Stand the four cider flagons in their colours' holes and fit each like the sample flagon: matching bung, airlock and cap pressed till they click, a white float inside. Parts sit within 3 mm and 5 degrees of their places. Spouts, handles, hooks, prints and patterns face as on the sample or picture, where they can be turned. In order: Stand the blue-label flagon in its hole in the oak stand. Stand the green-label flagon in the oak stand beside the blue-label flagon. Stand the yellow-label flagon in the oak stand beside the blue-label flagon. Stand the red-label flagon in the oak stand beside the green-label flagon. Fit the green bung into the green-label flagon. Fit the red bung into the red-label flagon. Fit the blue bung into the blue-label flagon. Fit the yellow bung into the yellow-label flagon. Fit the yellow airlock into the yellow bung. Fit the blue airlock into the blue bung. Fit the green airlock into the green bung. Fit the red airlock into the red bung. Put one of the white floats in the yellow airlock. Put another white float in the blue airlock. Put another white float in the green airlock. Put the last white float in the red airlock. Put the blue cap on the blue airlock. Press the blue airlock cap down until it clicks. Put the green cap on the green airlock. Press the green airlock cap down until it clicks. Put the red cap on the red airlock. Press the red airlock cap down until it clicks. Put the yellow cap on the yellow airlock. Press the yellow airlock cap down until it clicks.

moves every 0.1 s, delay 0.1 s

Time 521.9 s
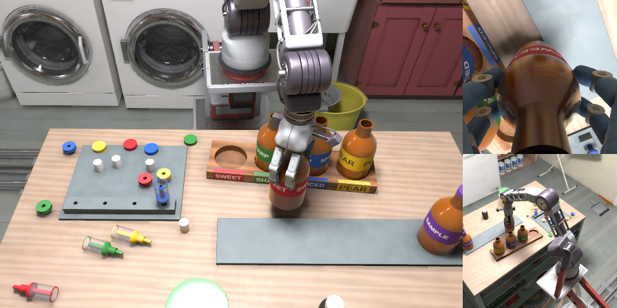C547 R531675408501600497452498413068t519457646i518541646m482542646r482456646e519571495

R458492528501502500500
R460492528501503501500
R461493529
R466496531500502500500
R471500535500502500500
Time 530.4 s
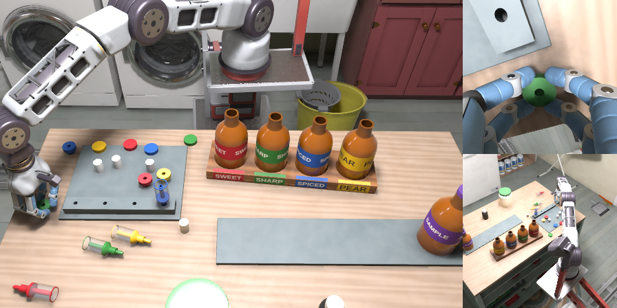C547 R389709403499600500469499405009t519488645i518513645m482511645r482486645e449625473

R504488500
R510476501
R522470503
R534470504
R544470505
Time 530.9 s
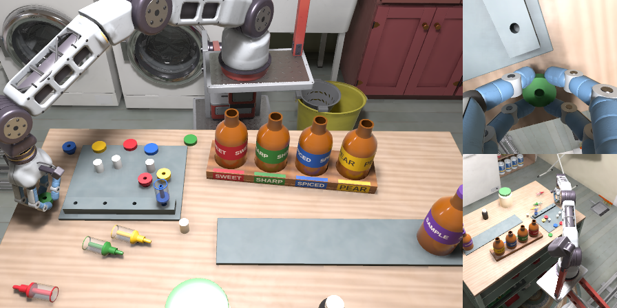C547 R396700403499600500469499405009t519488645i518513645m482511645r482486645e455612475

R548470505
R549470505
R549471505500500499500
R549471505
R549471506
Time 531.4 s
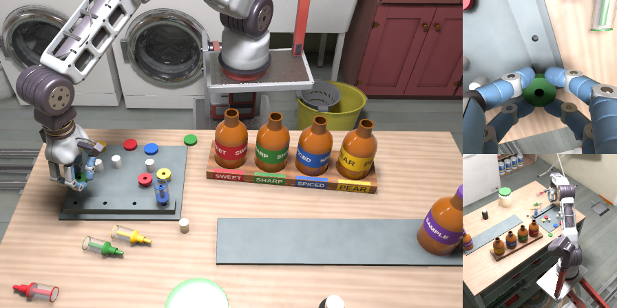C547 R421684407499600499469499405009t519488645i518513645m482511645r482486645e471590483

R550471506
R550471506
R549473507
R549475508
R550478510
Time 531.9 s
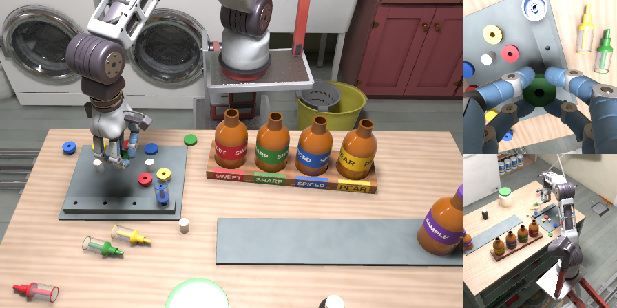C547 R447670411499600499469499405009t519488645i518513645m482511645r482486645e487576492

R551481511
R551484513
R551486515
R552489517
R552491518
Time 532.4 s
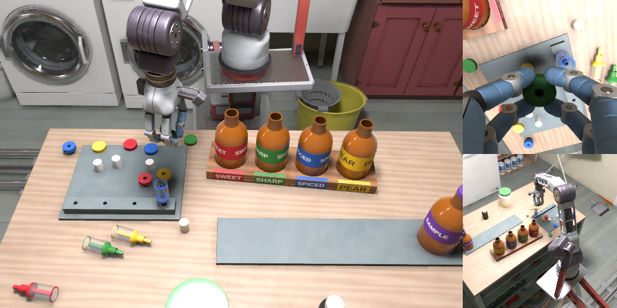C547 R474661418500600499469499405009t519488645i518513645m482511645r482486645e501566504

R552494519
R553496520
R553497521
R553497521
R553497521
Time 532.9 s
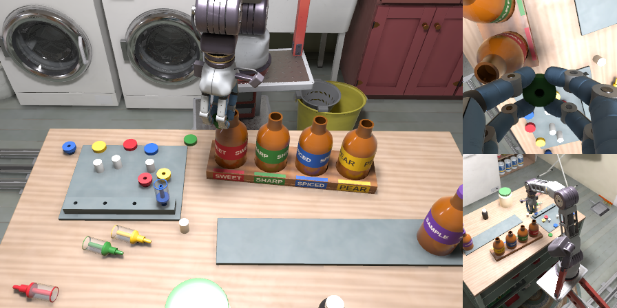C547 R501658429500600499469499405009t519488645i518513645m482511645r482486645e511561517

R553498521
R553497522
R549498520
R531498513
R511500505t499516492m501478489
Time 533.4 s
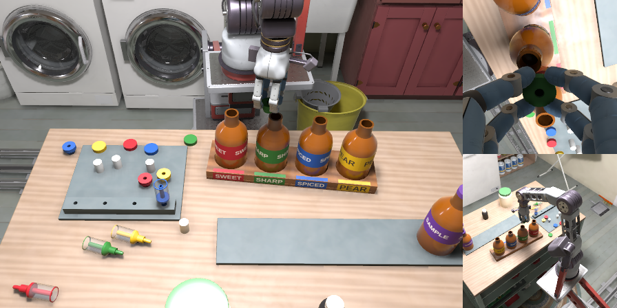C547 R528657440500600499469499405009t519488645i518513645m482511645r482486645e516559526

R501500501
hold
R500501499
R500507498
R500513498
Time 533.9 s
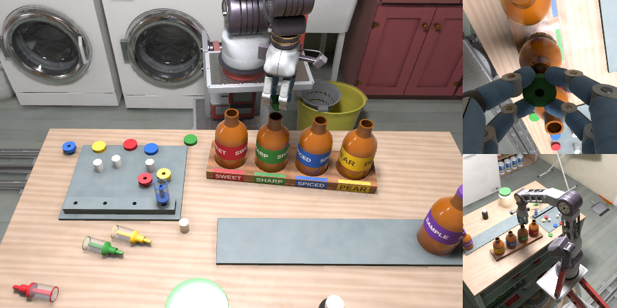C547 R529658440500600499469500405009t519488645i518513645m482511645r482486645e516559526

R499514499
R499513500
R500512500
R501512500
R500512500
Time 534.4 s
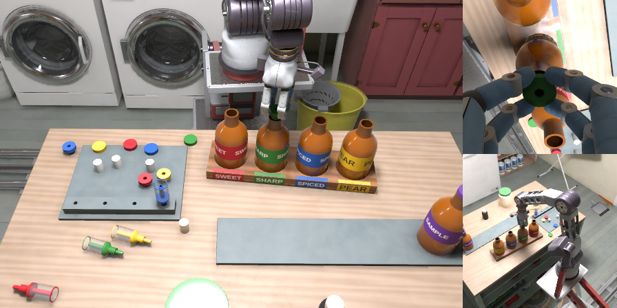C547 R529665440500600500469500405009t519488645i518513645m482511645r482487645e517559523

R500514500
R500517499
R500516500m500476488
R500516500
hold
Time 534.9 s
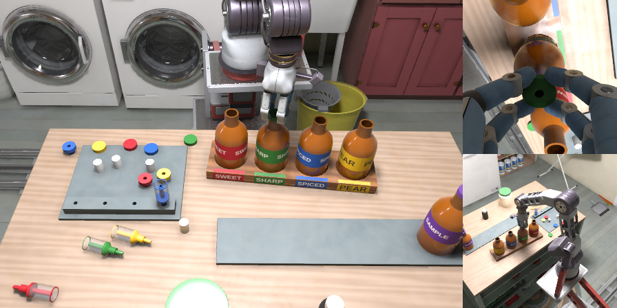C547 R529668440500600499469499405008t519489644i518512644m482511644r482487644e517560521

hold
R501510500t499508497i500487495m500487495r500514495
R501508500t500501500i500499500m500499500r500501500
R500506500t500499500i500501500m500501500r500500501
R500504500r500499500
R500502500t500499500
R500499500i500501500m500501500
Rt500495500i500504500m500505500r500496500
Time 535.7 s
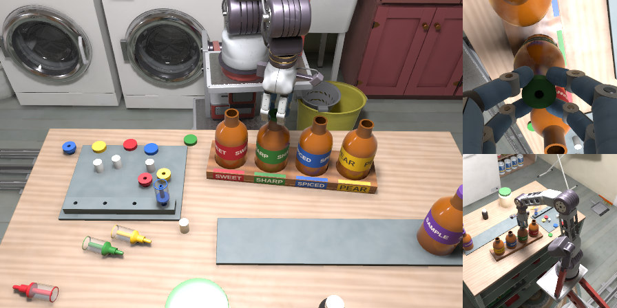C547 R529668440500600500469500405013t520486645i518515645m482513645r482484645e517560521

Rt499492500i500508501m500509501r500493500
Rt499490501i500509502m500511502r500491501
Rt499494502i500506502m500507502r500495502
R500498500t499498501i500502501m500503501r500499501
R500487500
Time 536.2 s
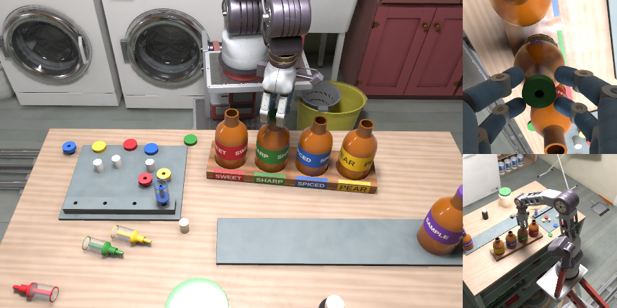C547 R529668440500600500469500405031t519476646i518523646m482524646r482476647e517560521

R497477499500501500500
R486477494500504500500
R473485488500508500500t500499500i500501500m500501500r500499500
R461493482500511500500
R453497479500513500500
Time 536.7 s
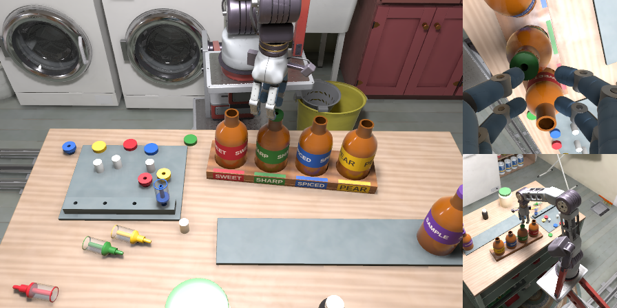C547 R519659435500600499459500409031t518476646i518523646m482524646r482476646e514560522

R450501478500514500500i500501500
R450503480500515500500
R452507482500515501500
R453511485500515501500
R454517489500514501500
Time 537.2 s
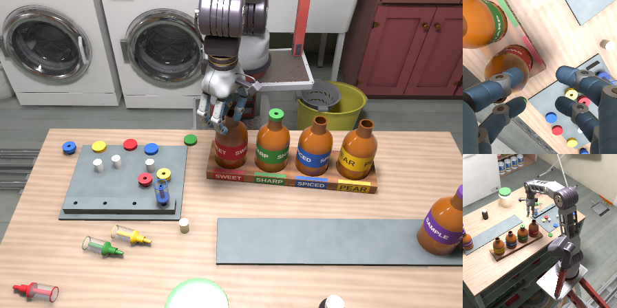C547 R496661426501600500439500421032t518476646i518524647m482524647r482476646e509562513

R455522492500514500500
R457528495500515500500
R458532498500515501500
R459535501500514501500
R460536502499514501500
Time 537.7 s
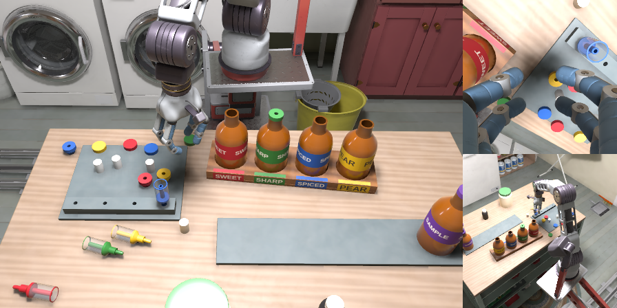C547 R473674422501600500420501440033t518476646i518524647m482524647r482476646e499568502

R460537502499514501500
R459537502500515501500
R459538502500515500500
R462535502500513500500
R476522501500508500500
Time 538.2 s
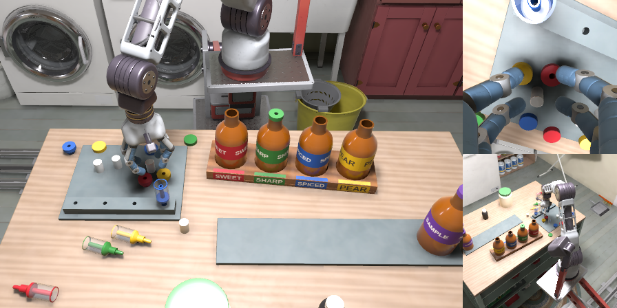C547 R449695423501600500406501465033t518476646i518524647m482524647r482476646e484578491

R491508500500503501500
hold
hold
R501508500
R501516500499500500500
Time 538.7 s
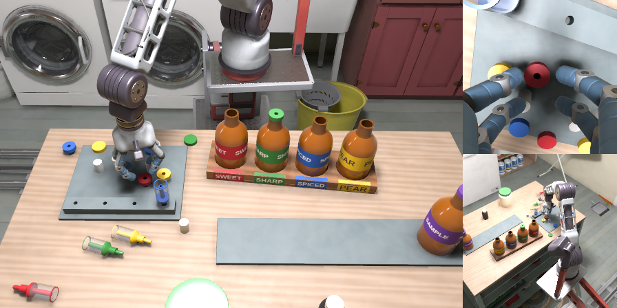C547 R447698423500600500405500468033t518476646i518524647m482524647r482476646e482580489

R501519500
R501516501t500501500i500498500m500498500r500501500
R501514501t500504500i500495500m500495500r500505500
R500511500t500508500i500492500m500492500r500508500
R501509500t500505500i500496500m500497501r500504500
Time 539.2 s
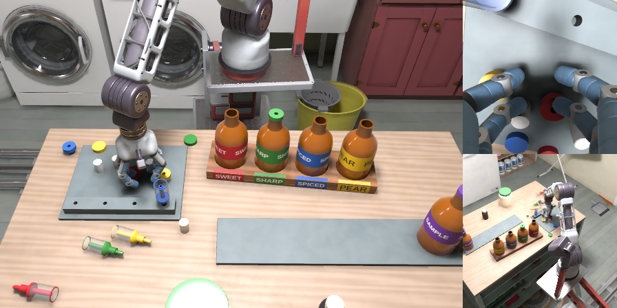C547 R447705423499600499405499468025t518480646i518521647m482518644r482480646e481582487

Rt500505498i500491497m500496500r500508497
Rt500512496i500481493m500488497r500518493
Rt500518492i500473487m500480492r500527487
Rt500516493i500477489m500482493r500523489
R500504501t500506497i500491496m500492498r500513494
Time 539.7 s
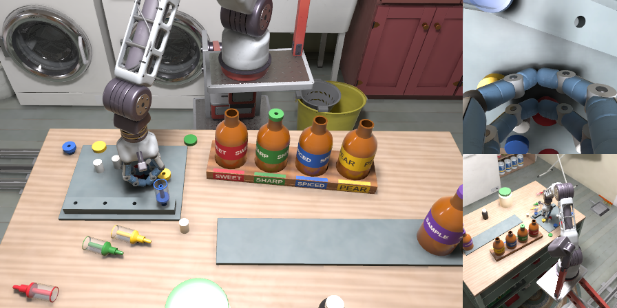C547 R448706423499600499405499468000t518492642i518503641m482504640r482492643e481583486

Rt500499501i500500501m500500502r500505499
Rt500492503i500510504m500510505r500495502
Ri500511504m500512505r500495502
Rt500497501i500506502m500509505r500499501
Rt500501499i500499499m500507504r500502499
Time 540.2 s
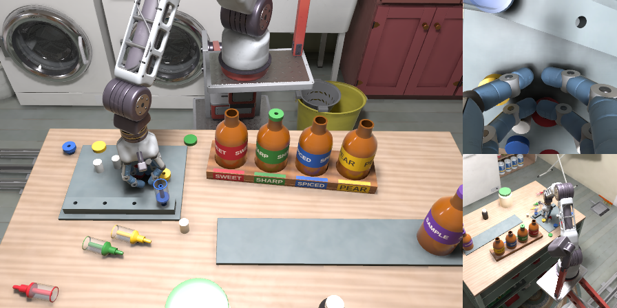C547 R448706423500600499405499468011t518485645i518512645m482504640r482488645e481583486

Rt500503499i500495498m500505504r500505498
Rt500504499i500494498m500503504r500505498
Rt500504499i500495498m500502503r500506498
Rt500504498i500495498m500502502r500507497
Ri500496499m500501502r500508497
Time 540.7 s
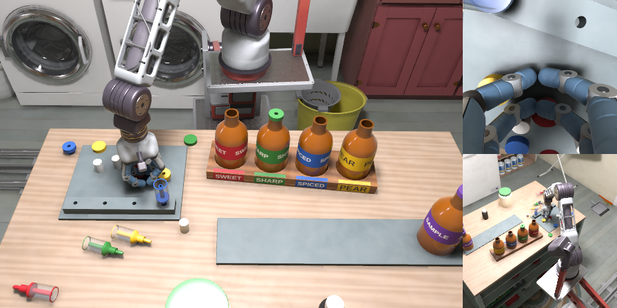C547 R448706423500600499405499468000t518490644i518506642m482503639r482490644e481583486

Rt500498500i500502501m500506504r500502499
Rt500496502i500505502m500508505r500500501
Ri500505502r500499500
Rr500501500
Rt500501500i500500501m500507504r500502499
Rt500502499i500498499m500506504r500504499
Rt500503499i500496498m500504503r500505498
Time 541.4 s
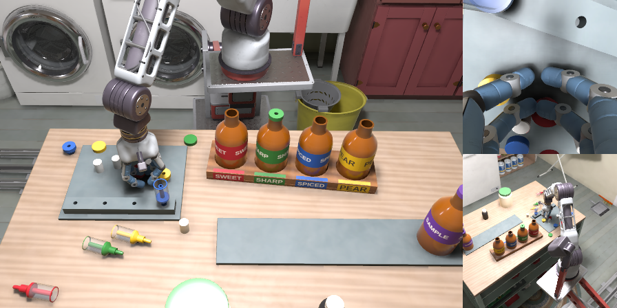C547 R448706423500600499405499468005t518488645i518509644m482503639r482490644e481583486

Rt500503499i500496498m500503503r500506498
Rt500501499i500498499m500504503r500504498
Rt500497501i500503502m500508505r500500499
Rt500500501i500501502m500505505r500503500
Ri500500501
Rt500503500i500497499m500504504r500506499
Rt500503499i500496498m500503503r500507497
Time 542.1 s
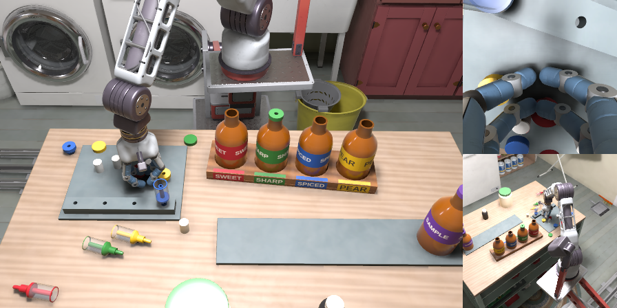C547 R448706423500600499405499468002t518490645i518507644m482502640r482489645e481583486

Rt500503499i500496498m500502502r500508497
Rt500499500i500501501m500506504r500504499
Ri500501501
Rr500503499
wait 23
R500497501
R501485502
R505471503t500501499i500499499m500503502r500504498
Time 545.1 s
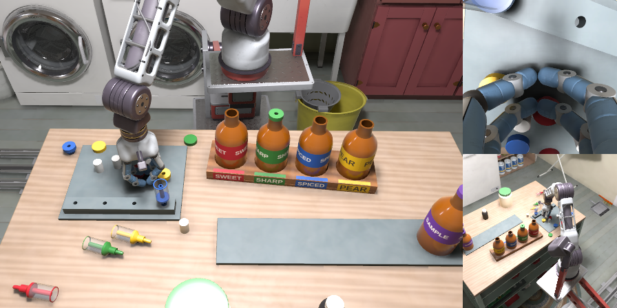C547 R448704423500600499405500468000t518490644i518506644m482507643r482491644e481581487

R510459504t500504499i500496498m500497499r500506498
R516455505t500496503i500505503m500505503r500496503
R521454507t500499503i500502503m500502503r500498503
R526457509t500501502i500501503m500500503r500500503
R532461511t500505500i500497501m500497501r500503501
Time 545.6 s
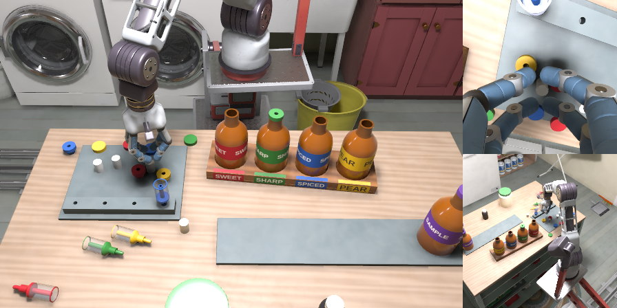C547 R457682427500600499405499468003t518490647i518508646m482510647r482491647e491570500

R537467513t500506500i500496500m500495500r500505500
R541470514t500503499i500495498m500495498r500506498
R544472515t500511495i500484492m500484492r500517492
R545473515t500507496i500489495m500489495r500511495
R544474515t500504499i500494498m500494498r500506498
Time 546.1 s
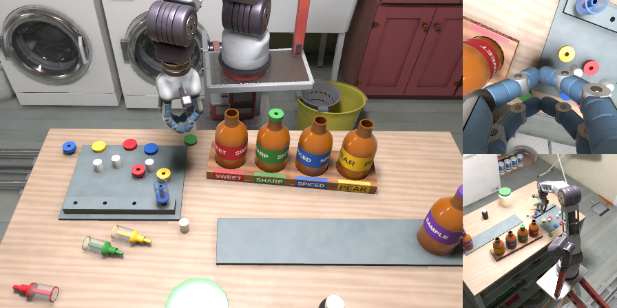C547 R476667434500600499405499468000t518494646i518505646m482506646r482495646e501563512

R544475515t500503499i500495498m500495498r500505498
R546479515i500495498
R548487516i500495498
R539495513t500503498m500495498r500505497
R520498507
